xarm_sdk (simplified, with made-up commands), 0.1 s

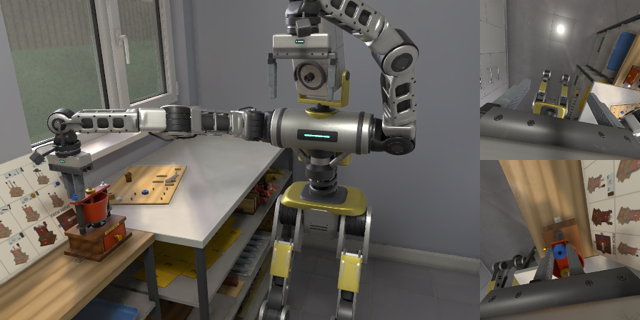R 466 -600 194, 0 0 -100, -2 -100 0, 25. L 403 13 485, 0 0 -100, 0 -100 0, 110. Base. Camera 1202 189 624, -88 -35 -33, -36 93 -3
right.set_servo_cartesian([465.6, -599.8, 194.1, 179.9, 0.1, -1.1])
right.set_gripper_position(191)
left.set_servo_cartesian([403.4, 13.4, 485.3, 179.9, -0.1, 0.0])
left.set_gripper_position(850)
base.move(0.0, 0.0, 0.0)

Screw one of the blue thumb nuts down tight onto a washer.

right.set_servo_cartesian([465.6, -599.8, 194.1, 179.9, 0.1, -23.2])
right.set_gripper_position(131)
base.move(-0.2, 0.0, 0.0)
